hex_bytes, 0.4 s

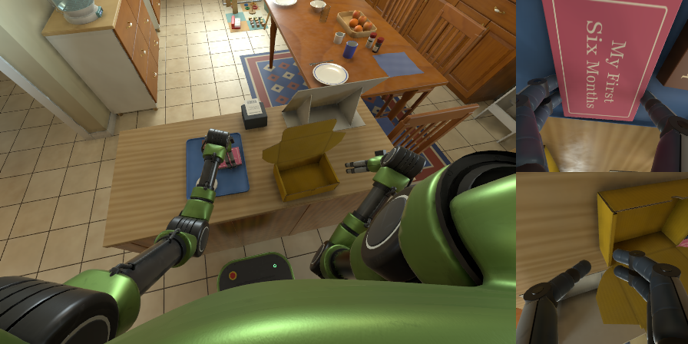R 374 671 389, -39 84 38, -91 -28 -31, 27, tips 0 -23 145, 12 22 146, -12 22 146. L -130 799 523, 14 99 2, -21 1 98, 95, tips 0 55 146, 12 -57 147, -12 -56 147. Base. Head -12 61. Camera 1641, 0 88 48, 100 0 0

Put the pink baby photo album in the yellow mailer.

800800800800800800C8C8008008008008008008008008007D28056FF8008008005F08007EB7F580080E7F98008437F4800800800800800
